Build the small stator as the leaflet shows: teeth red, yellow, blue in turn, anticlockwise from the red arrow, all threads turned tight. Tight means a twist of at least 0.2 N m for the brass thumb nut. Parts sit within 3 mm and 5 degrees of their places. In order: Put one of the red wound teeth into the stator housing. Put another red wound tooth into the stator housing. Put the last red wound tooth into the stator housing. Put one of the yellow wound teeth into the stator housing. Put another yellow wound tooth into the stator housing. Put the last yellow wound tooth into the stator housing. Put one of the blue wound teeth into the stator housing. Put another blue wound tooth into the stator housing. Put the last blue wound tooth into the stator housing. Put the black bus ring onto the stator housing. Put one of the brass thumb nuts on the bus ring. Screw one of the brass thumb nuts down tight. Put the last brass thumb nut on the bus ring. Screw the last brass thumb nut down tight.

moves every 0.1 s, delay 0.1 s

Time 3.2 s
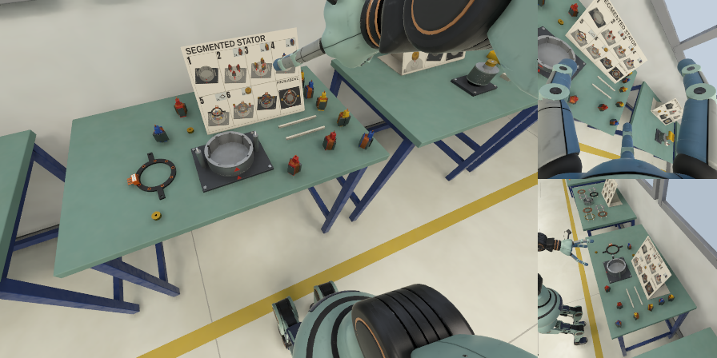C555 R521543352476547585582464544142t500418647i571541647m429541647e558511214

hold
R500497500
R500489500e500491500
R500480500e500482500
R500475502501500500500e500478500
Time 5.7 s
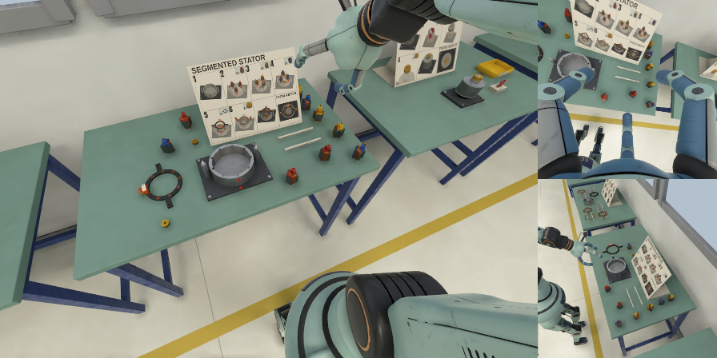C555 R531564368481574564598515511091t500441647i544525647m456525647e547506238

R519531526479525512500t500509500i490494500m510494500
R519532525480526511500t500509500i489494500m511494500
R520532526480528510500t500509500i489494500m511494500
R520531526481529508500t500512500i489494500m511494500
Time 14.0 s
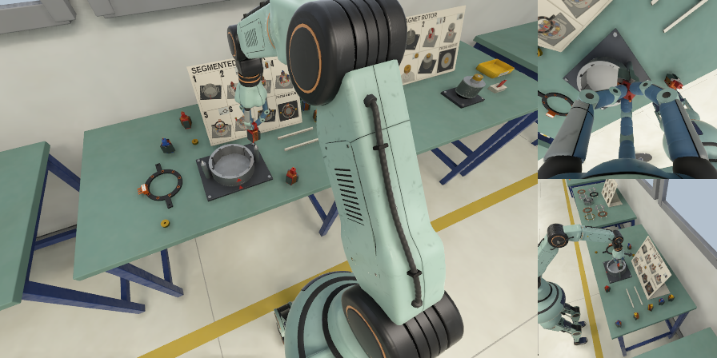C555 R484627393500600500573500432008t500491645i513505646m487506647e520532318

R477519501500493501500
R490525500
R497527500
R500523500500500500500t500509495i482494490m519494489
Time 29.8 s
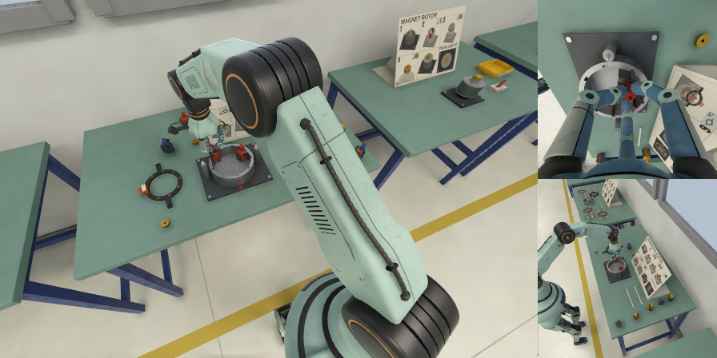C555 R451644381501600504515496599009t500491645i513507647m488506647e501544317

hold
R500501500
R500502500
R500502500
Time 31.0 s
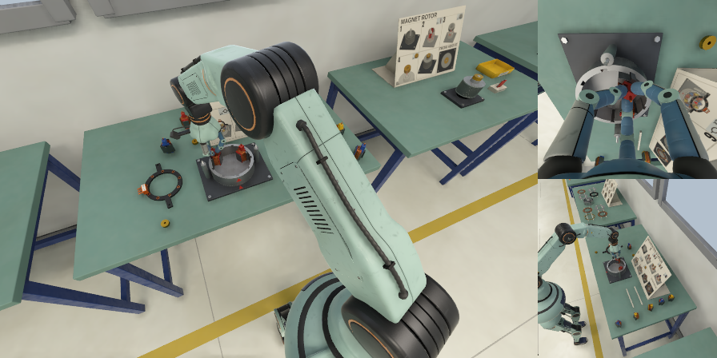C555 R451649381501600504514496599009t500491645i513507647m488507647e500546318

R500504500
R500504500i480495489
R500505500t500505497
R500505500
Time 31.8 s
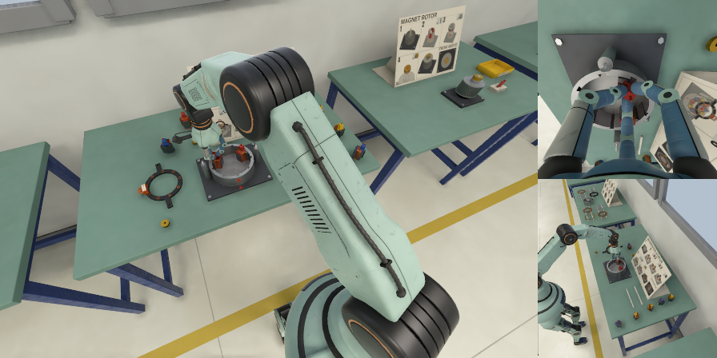C555 R451653381501600504514496599009t500491645i513507647m488507647e499548319

R500503500
R500499500t500505498
Ri479495489
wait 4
R500500500t500504498i484494491m516494491
Rt500501499i493498497m507499497
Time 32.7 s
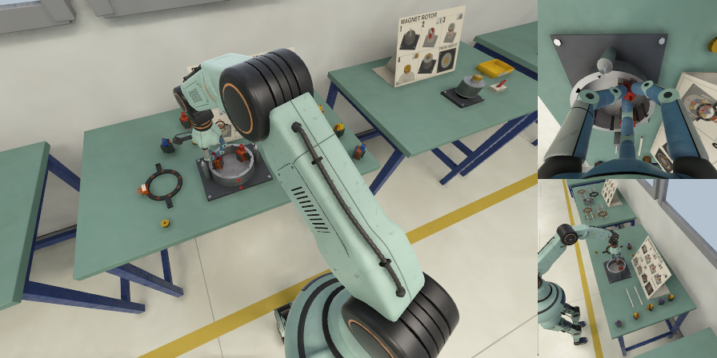C555 R451654381501600504514496599010t500491646i514507647m488507647e499548319

Rt500499500i501501500m499501500
Rt500497500i502502500m498502500
Rt500495500i504503500m496503500
Rt500488501i508505500m492505500
Ri507505500
Ri502502500m496502500
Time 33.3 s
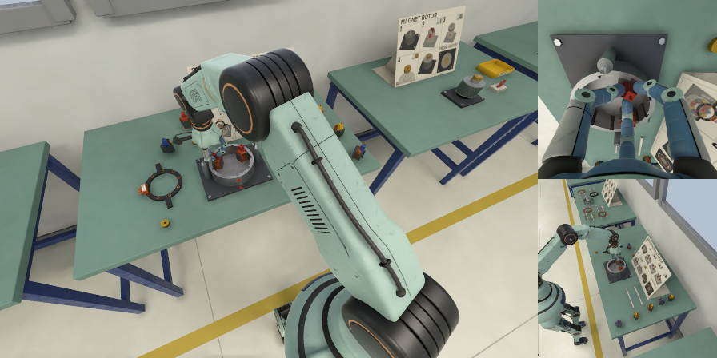C555 R451654381501600504514496599020t500485646i518510647m484509647e499548319

Rt500497500
hold
hold
R500498500
R500496500
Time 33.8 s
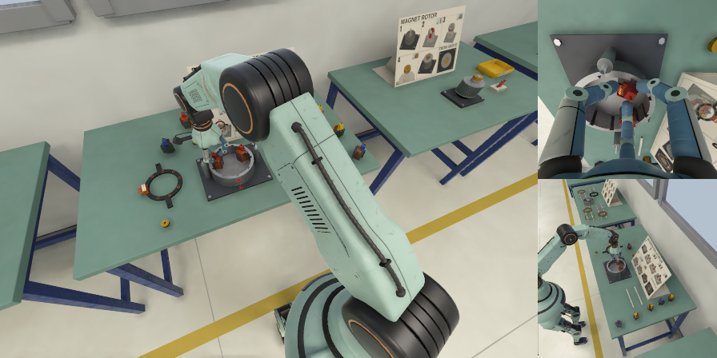C555 R451654381501600504514496599030t500477646i520512647m480512647e499548319

R500492500
R500489500
R500488500
R500488499
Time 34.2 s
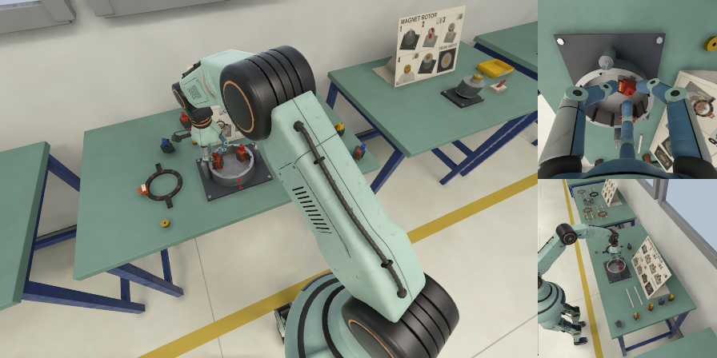C555 R451651381501600504514496599030t500477646i520512647m480512647e499547319

R500478497502503502500
R501465495504508504500
R502455491506515509500
R502451486508520514500
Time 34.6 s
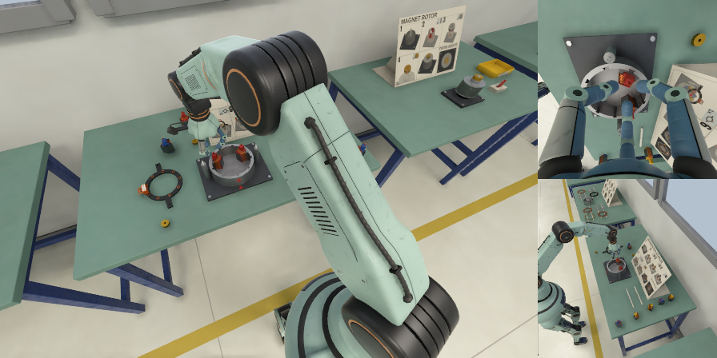C555 R451641380498600508520493598030t500477646i520512647m480512647e502540314

R501450484509523516500
R501448483508525519500
R501449483506525521500
R502451483505524521500
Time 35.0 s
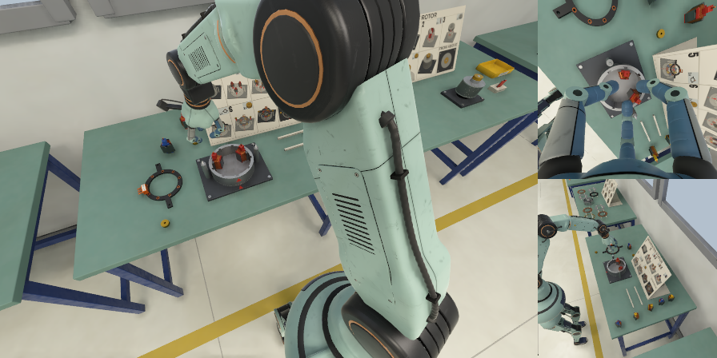C555 R451619374480595524553490584030t500477646i520512647m480511647e515521299

R501456483504523522500
R501463483503522523500
R501476486502519522500
R501489489501515519500
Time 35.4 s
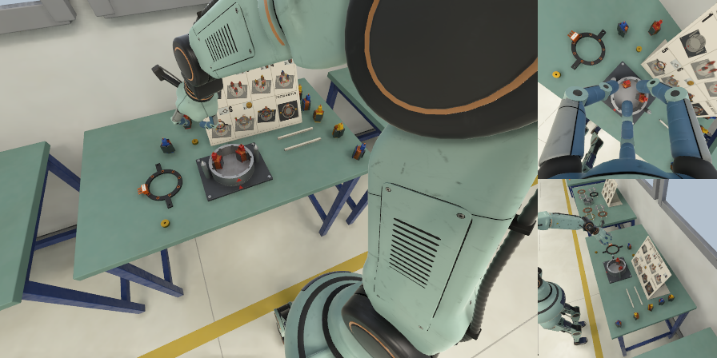C555 R451599367461583541580508559030t500477646i520512647m480511647e528510283

R500497493500510513500
R499500496500505506500
hold
R500500500500500501500
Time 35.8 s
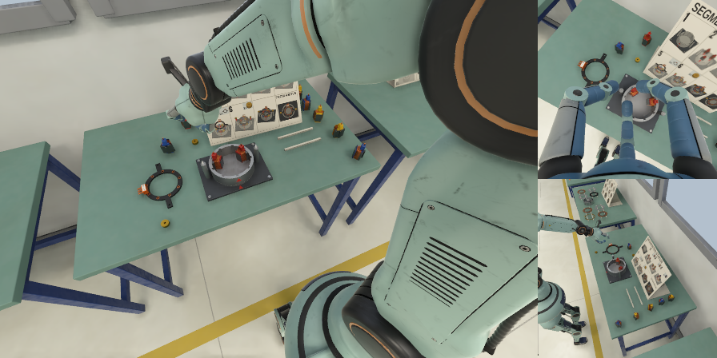C555 R451596364453573549585525546030t500477646i520512647m480511647e533508277

hold
R500500500
hold
B506498501
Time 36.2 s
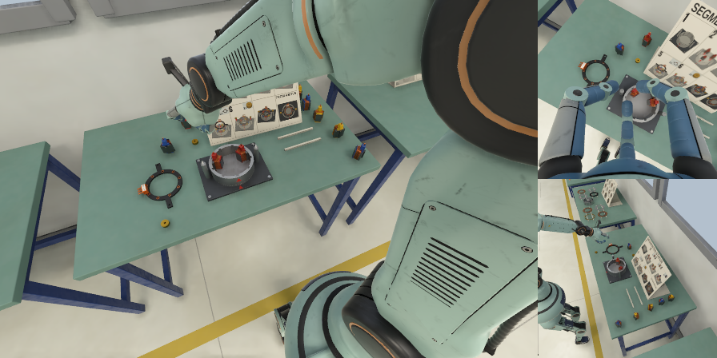C555 R451596364452573549585525546030t500477646i520512647m480511647e533508277

B517495502
B529492504
B541489505
B550487506
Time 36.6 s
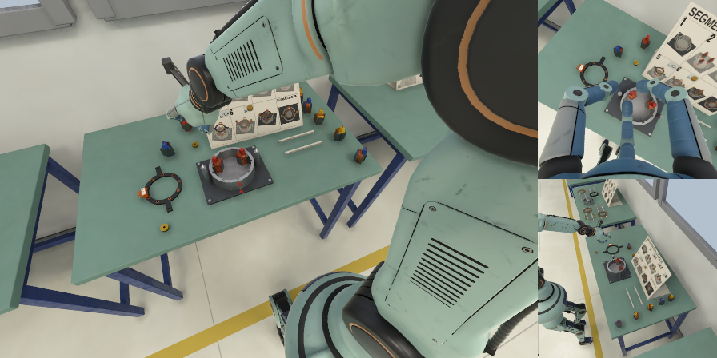C555 R451595364452573549585525546030t500477646i520512647m480511647e533508278

B556485507
B559484508
B560483508
B557484508
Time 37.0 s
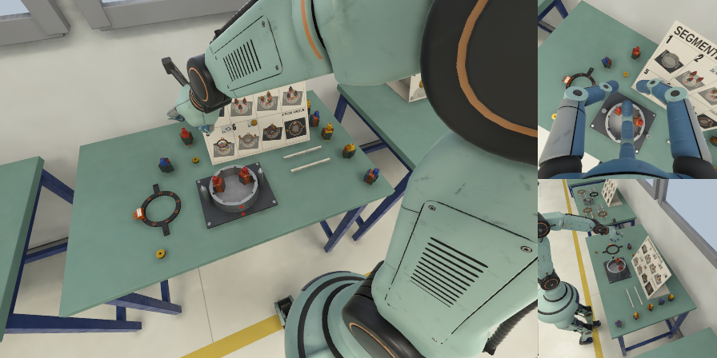C555 R451596364452573549585525546030t500477646i520512647m480511647e533508277

B551486507
B544488506
B534491504
B522494503
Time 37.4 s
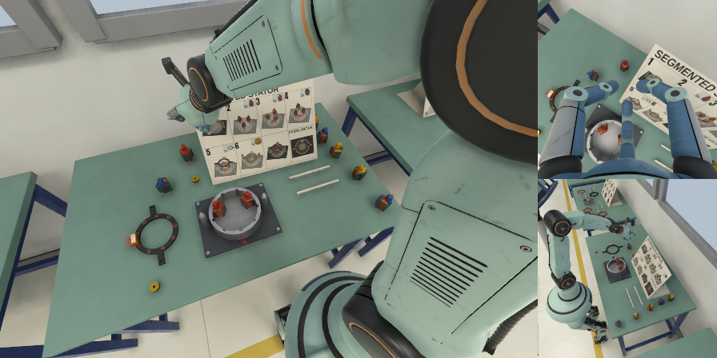C555 R451596364452573549585525546030t500477646i520512647m480511647e533508276

B510497501
hold
hold
hold
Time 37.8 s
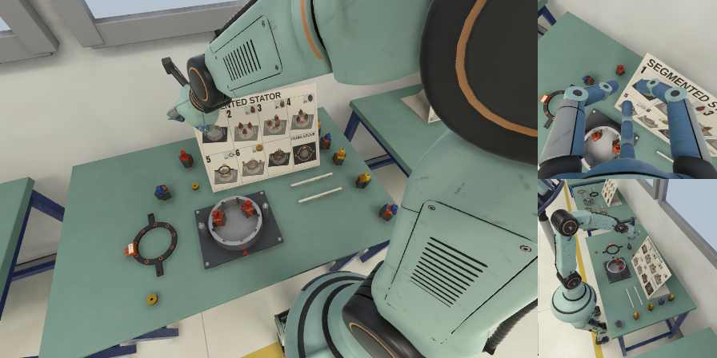C555 R451596364452573549585525546030t500477646i520512647m480511647e533508277

hold
hold
hold
hold
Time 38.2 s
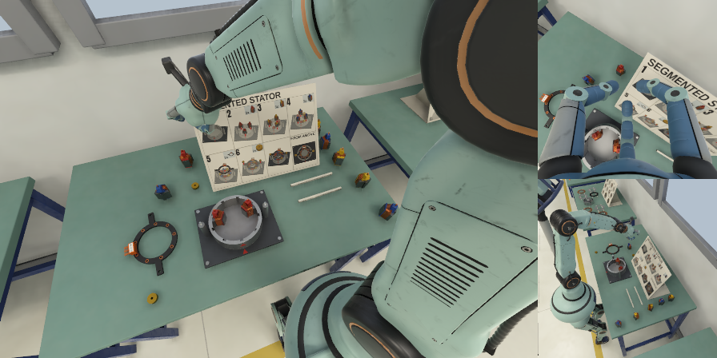C555 R451596364452573549585525546030t500477646i520512647m480511647e533508277

R496503500499501500500
R490507502496503499500
R475517504490508497500
R461527505485512496500
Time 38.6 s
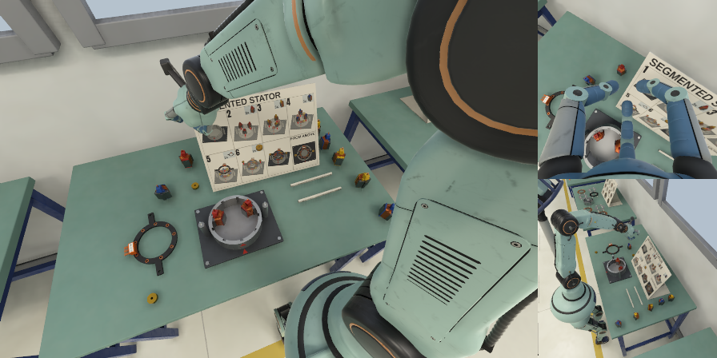C555 R449597364454574548586526543030t500477646i520512647m480511647e531508279

R449535510482516494500
R444537515481519493500
R450537522483520493500
R458534528485519493500
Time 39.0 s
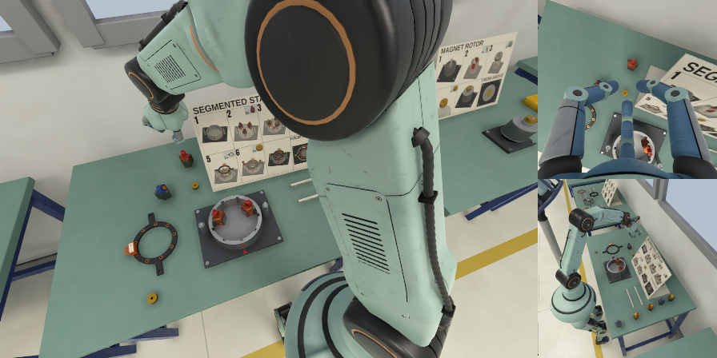C555 R429612368471589535596525515030t500477646i520512647m480511647e509521294

R474534533487518493500
R493537540488517493500
R505538535491514494500
R507539521496509496500
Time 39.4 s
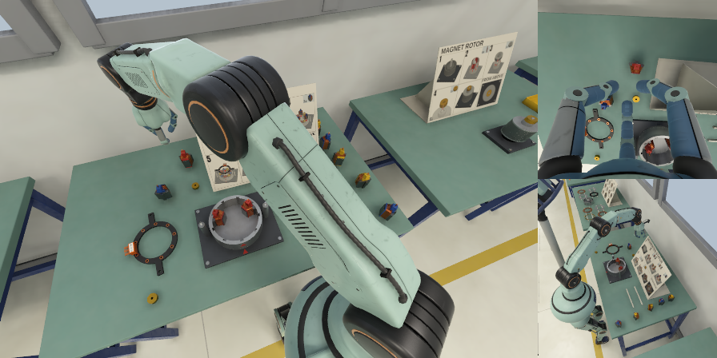C555 R418628381490597520598513484030t500477646i520512647m480511647e489550312

R504537509499504499500
R501534503
R500525501
R500515500
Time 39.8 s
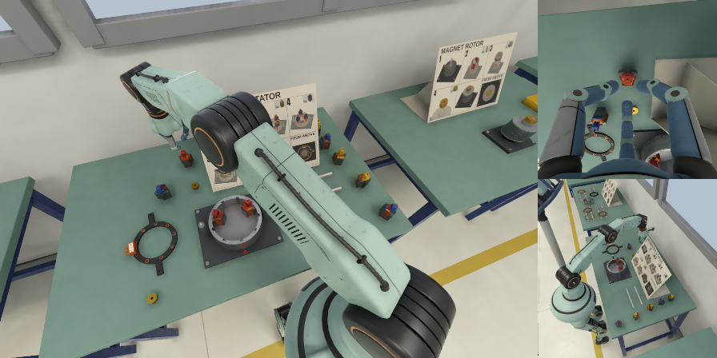C555 R420644387495599516596509475030t500477646i520512647m480511647e485565318

R500506500
hold
hold
hold
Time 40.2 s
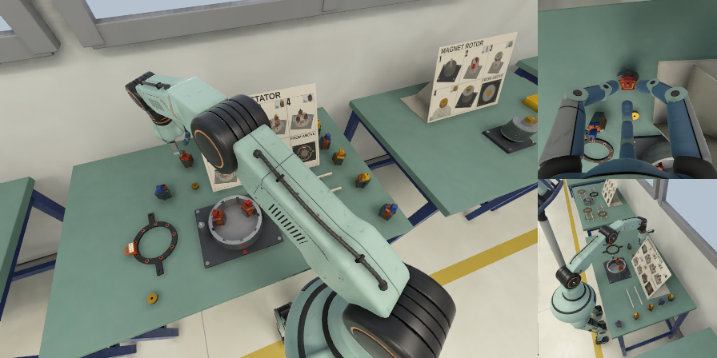C555 R420648387495598517596509475030t500477646i520512647m480511647e485565318

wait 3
R500503501
R500507501
R500511501
R500513501
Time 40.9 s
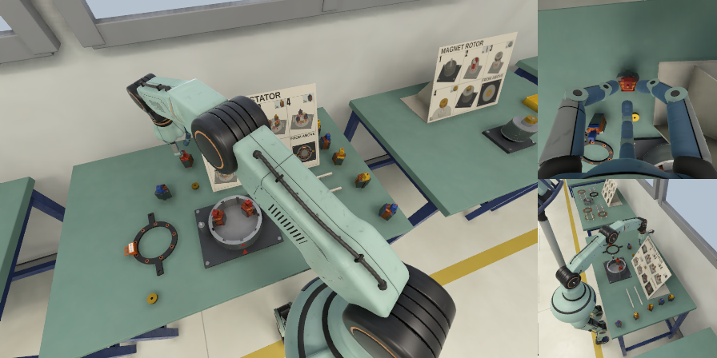C555 R420650387495598517596509475030t500477646i520512647m480511647e485566318

R500514501
R500514501
R500511500
R500507500
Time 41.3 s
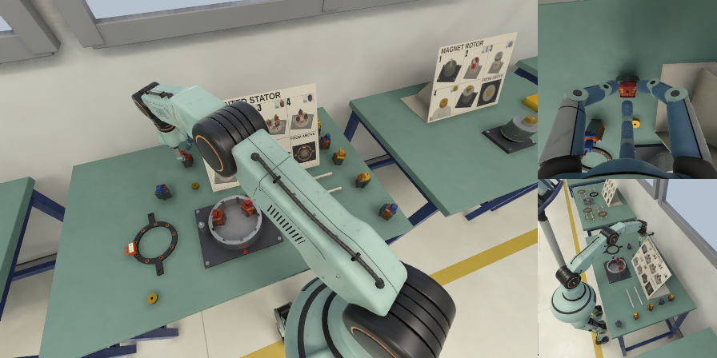C555 R420656388495598517596509475030t500477646i520512647m480511647e484569319

R500503500
hold
hold
Rt500505500i496497500m505498500
hold
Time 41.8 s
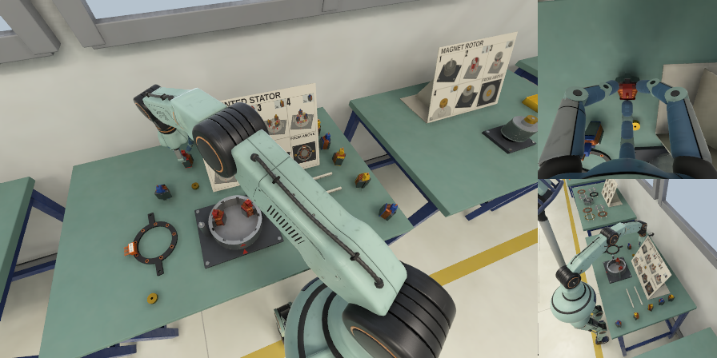C555 R420658388495598517596509475029t500478646i520511647m480511647e484570319

Ri496497500m505498500
Rt500505500i495498500m505497500
Ri495498500m504497500
Rt500505500i495498500m505497500
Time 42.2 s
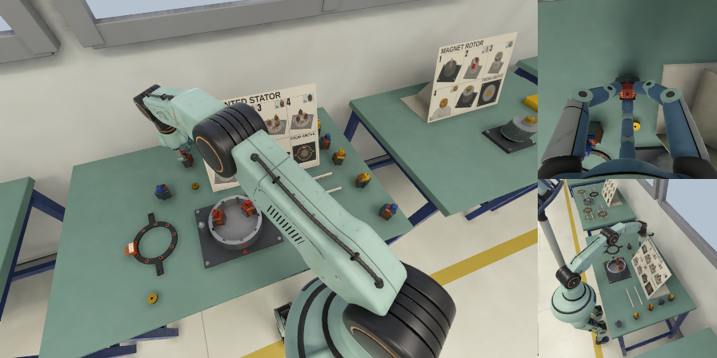C555 R420658388495598517596509475016t500484647i514509647m486508647e484570319

Rt500499500i499499500m505497500
Rt500499500m505497500
Rt500504499i495497498m503498498
Rt500510496i489493494m509495494
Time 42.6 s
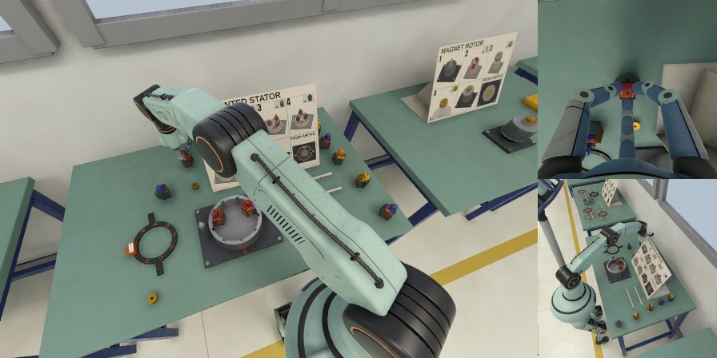C555 R420658388495598517596509475014t500483647i514508647m490506647e484570319

Rt500514493i483490490m514492490
Rt500514493i483489489m515491490
R500499499500499499500
R499494496500497499500m514492491
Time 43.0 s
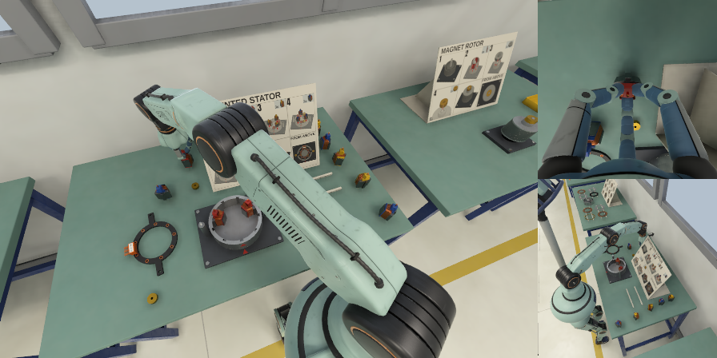C555 R420658387495599517596509475009t500486646i511508646m491505645e484570319

R497487491500492499500i485488490
R497471477499480496500
R498457463497467494500
R504447453497458493500i485487490m512494492
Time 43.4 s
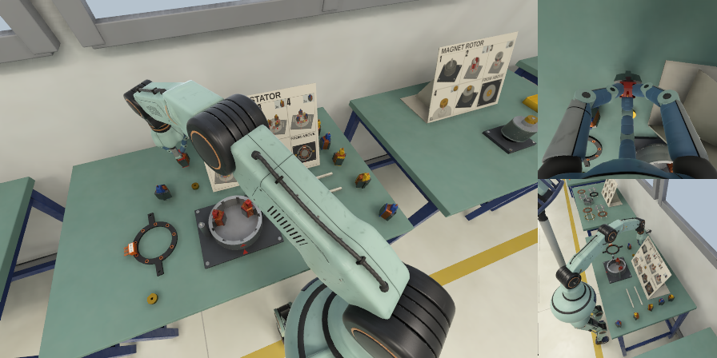C555 R419649380496599515600505497008t500487646i511509646m492504645e484564316

R512447448496452492500
R521455447495449493500
R527468449495448494500
R532483453495449495500
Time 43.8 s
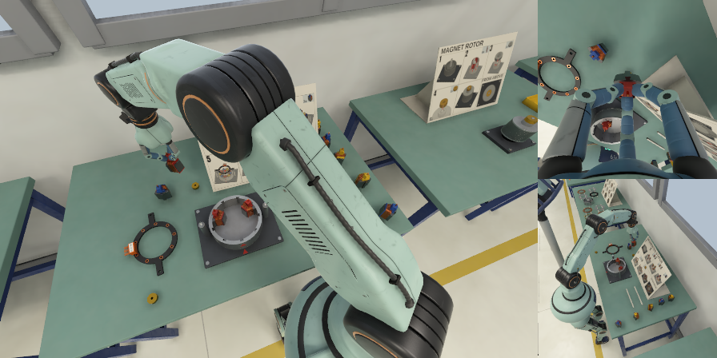C555 R426629358497600507577497564008t500486646i511508646m492504645e491541305

R536493456494449495500
R539498458493448496500
R541499459493448497500
R543500462493448499500t500513493i485486489m511495493
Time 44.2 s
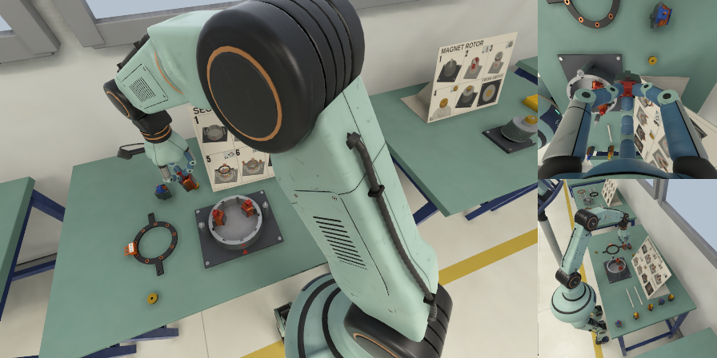C555 R441626339500600499509501600008t500486646i511508646m493504645e503525295

R544500463493449500500
R544499465492450501500
R545499466492449502500
R545501468492450503500
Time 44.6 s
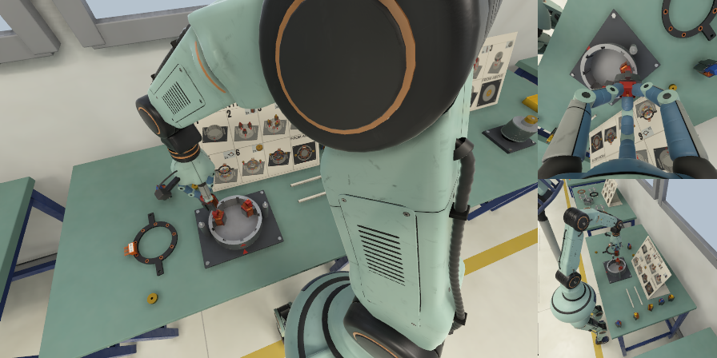C555 R460626323503599490437509577008t500486646i511508646m493504645e515515286

R543504471492454504500
R534512478494464503500
R523521485496475502500t500514493i486485489m511496494
R511527492497486501500
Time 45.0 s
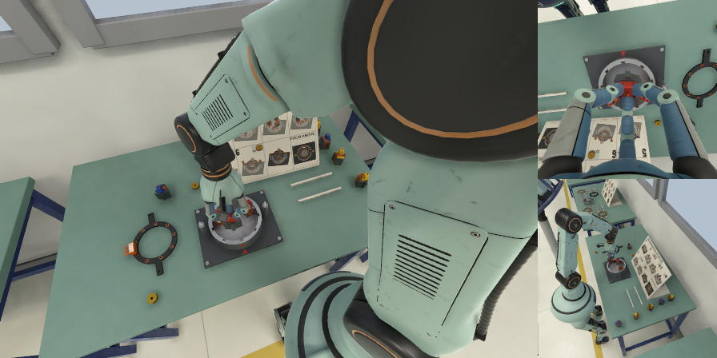C555 R477630312505599484404509526008t500486646i511508646m493504645e524510281

R504528497
R501521500
R500511500
hold
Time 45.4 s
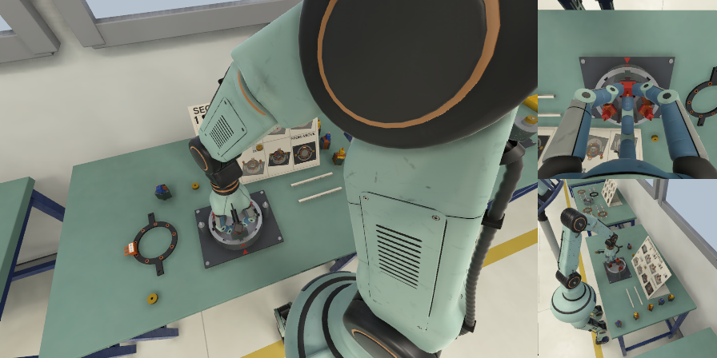C555 R479640310506598482402509518008t500486646i511508646m493505645e521513285

hold
Rm510496495
hold
hold
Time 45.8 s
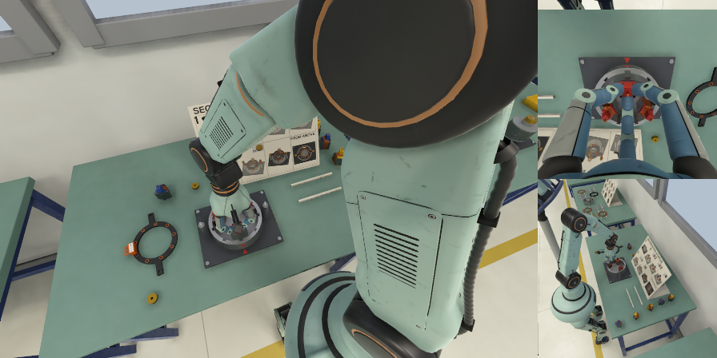C555 R479641310505598482402509519008t500486646i511508646m493505645e520513285

hold
hold
R500502500501500500500
R500504500502499500500
R500503499504499501500
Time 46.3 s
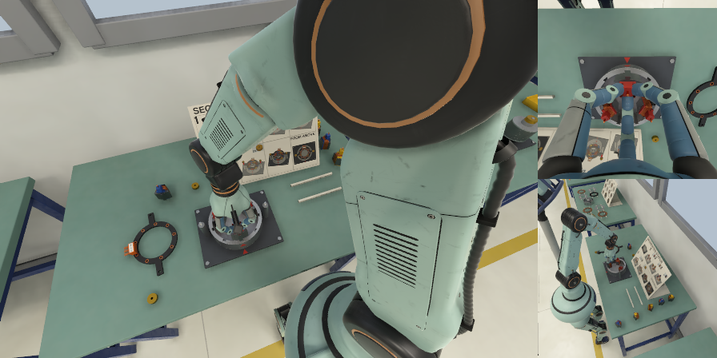C555 R479642310505598483402509518008t500486646i511508646m493505645e520513285

R500501498505499501500
hold
hold
Rt500514492i486484489m509496495
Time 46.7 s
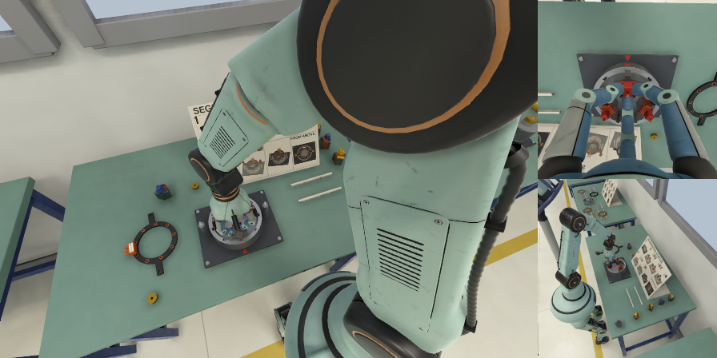C555 R479642310505599488402507517008t500486646i511508646m493505645e520513284

hold
hold
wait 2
R500500500
R500500500502500501500
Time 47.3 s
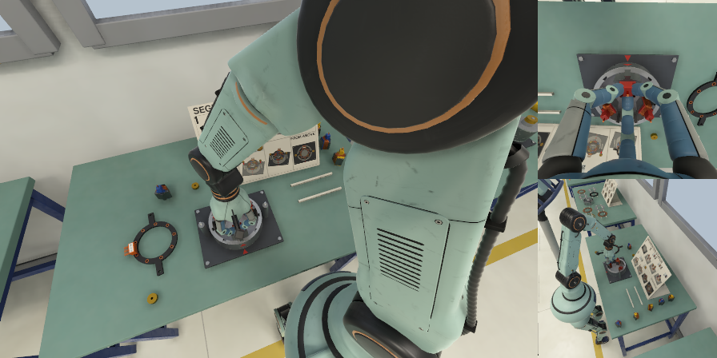C555 R479642310505599488402507518008t500486646i512508646m493505645e520512284

R501500499503501501500
R501499499503501501500
R500499500
hold
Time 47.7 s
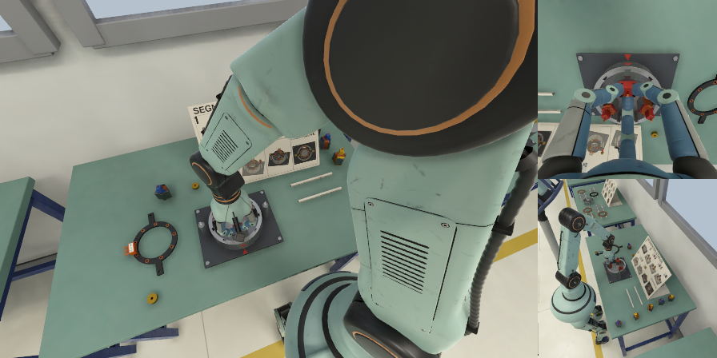C555 R479643310504600491402505519008t500486646i512508646m493505645e521512283

hold
hold
Rt500515492i486484489m508496496
hold
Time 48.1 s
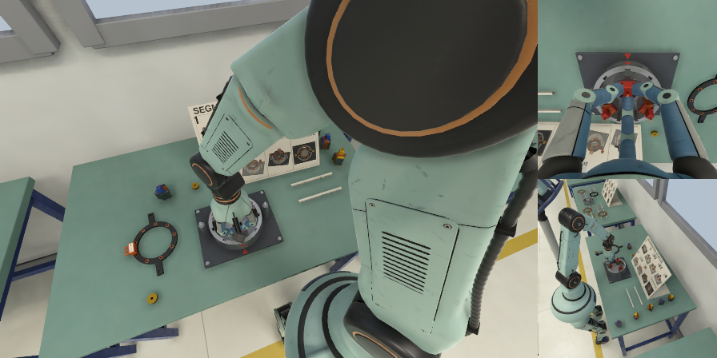C555 R479643310503600492402505519008t500486646i512508646m493505645e521512283

hold
hold
R500500501499500500500
R500501501
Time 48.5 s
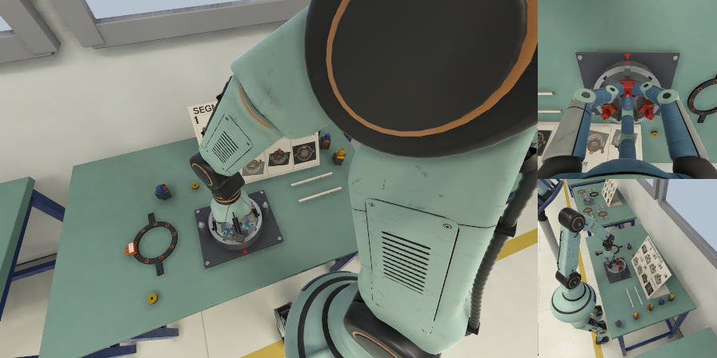C555 R479643310503600491402505519008t500486646i512508646m493505646e521512283

R500501501499500500500
R500501500
R500502500
R500503500
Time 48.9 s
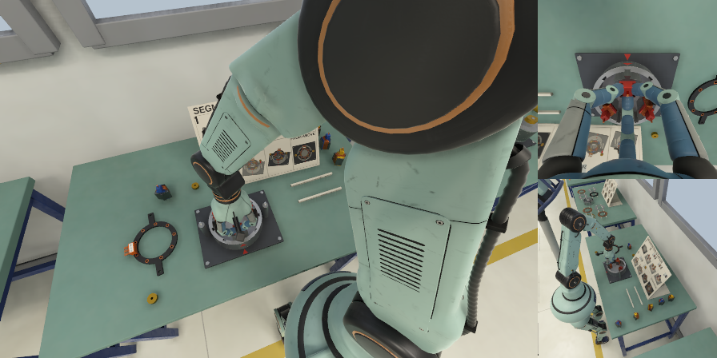C555 R479644310503599490402505519008t500486646i512508646m493505646e520512284

R500504500
R500505500
R501504500
R501504500i486483488
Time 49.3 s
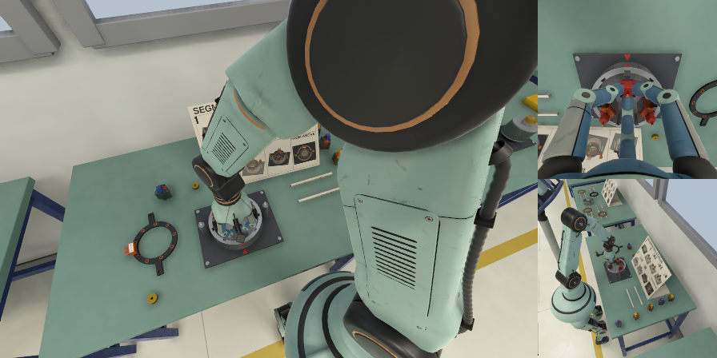C555 R479646310504599490402505519008t500486646i512508646m493505646e519513285

R500504500
R500505500
R500505500
R500504500
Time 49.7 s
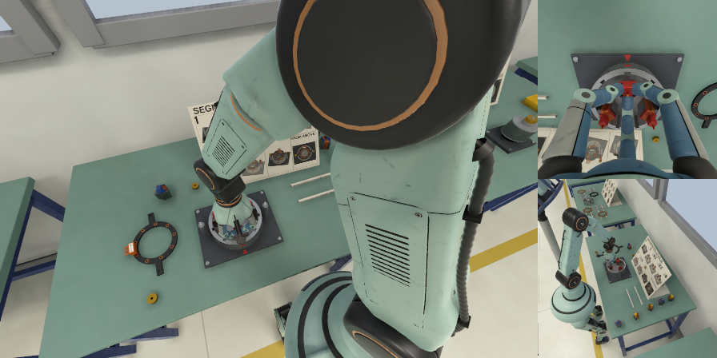C555 R479648310503599490402505519008t500486646i512507646m493505646e517514286

R500504500
R500504500
R500505500
R500505499
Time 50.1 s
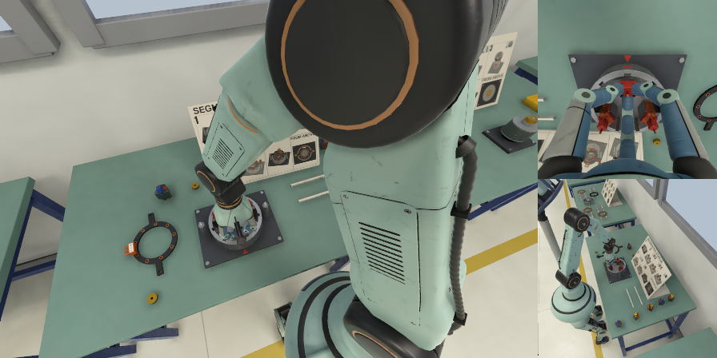C555 R479651310503599490402505519008t500486646i512507646m493505646e516515287

R500505499
R500504500
R500504500
R500503500
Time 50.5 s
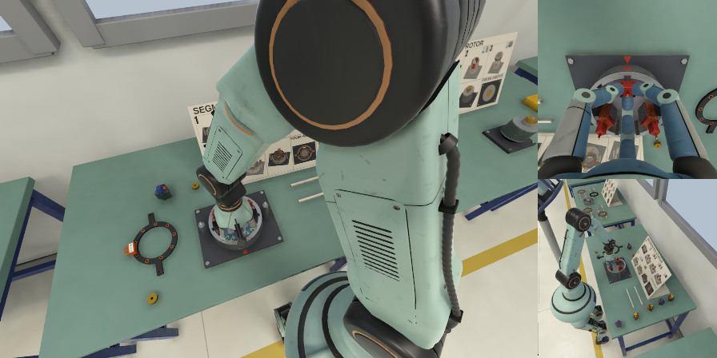C555 R479653310504599490402505519008t500486646i512507646m493504645e514516288

R500499500
hold
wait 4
R500500499t500512494i489487492m505497497
Rt500504498i496495498m502499499
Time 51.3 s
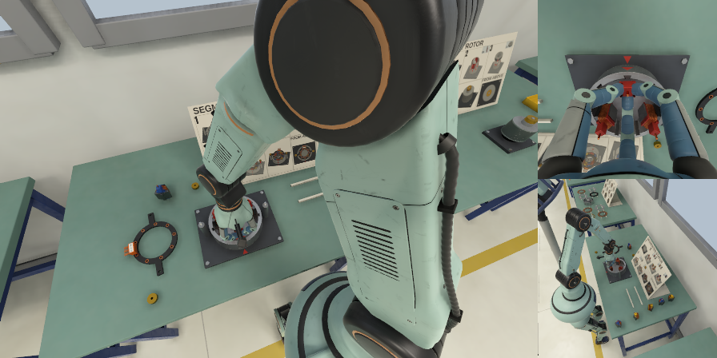C555 R479653310503599490402505519008t500486646i512507646m493504645e514516288

Rt500499500i501500500m499501500
Rt500497500i503501500m497502500
Rt500495500i505502500m496503500
Rt500491499i509504499m488507500
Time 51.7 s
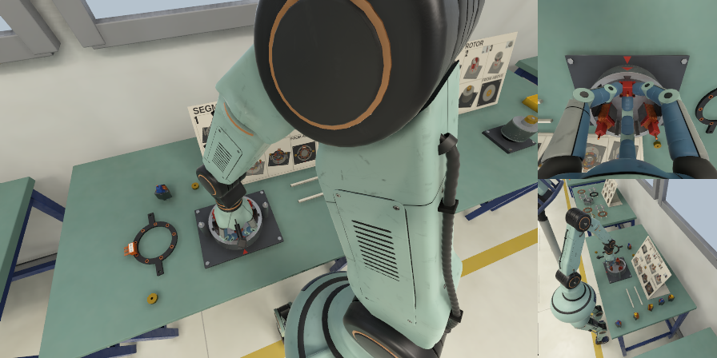C555 R479653310503599490402505519013t500484647i514509647m491506646e514516288

Rt500492500i507503500m490506501
Rt500496500i504502500
R500499501t500500501
R501494500m499500500
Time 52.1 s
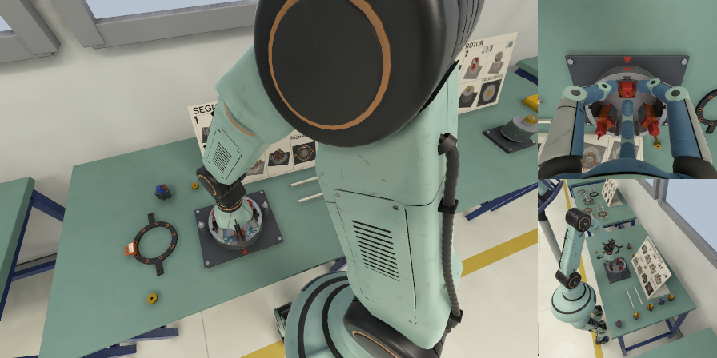C555 R479653310503599490402505519031t500476646i520512646m481511646e514516288

R501486500t500501500
R504476502
R510469507
R523477516501501500500
